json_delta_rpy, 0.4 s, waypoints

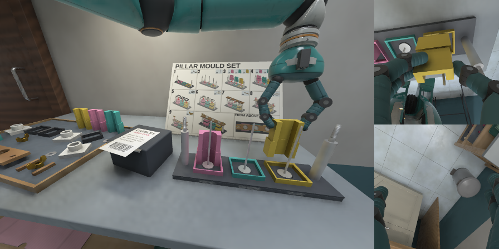R 331 -336 316, 0 0 -100, 42 91 0, 126, tips 0 -75 146, 12 74 147, -12 74 147. L 512 56 123, -24 -14 -96, 34 -94 5, 37, tips 0 28 145, 12 -19 144, -12 -33 147. Base. Head 40 22. Camera 179 59 220, 71 60 -37, 64 -76 0

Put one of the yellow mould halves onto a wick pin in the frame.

{"right": {"position": {"x": 0.1, "y": 0.8, "z": 0.1}}, "left": {"position": {"x": 0.3, "y": -9.5, "z": -7.3}, "rotation": {"roll": -0.2, "pitch": -0.3, "yaw": 0.1}, "grip": 0.17, "thumb": {"thumb_x": 0.0, "thumb_y": -10.8, "thumb_z": -2.9}, "index": {"index_x": 0.0, "index_y": 0.1, "index_z": 0.1}, "middle": {"middle_x": 0.0, "middle_y": 16.0, "middle_z": -3.2}}, "base": {"forward": -0.1, "left": 0.1, "turn_left": 0.0}}
